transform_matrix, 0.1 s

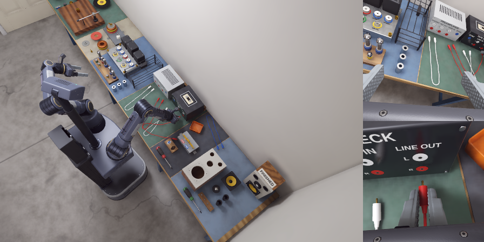R 580 -227 48, 60 -12 -79, -19 -98 0, 12. L 209 358 388, 76 -24 -61, -5 -95 31, 110. Base. Camera -70 -846 1779, 34 30 -89, 72 -69 4
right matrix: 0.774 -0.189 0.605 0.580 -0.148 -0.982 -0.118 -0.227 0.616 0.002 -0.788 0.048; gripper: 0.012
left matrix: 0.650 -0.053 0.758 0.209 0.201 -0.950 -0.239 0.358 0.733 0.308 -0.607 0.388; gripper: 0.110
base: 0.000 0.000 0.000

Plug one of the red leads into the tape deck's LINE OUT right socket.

right matrix: 0.773 -0.189 0.605 0.582 -0.148 -0.982 -0.118 -0.228 0.616 0.002 -0.787 0.048; gripper: 0.000
left matrix: 0.649 -0.054 0.759 0.209 0.201 -0.950 -0.239 0.358 0.734 0.308 -0.606 0.388
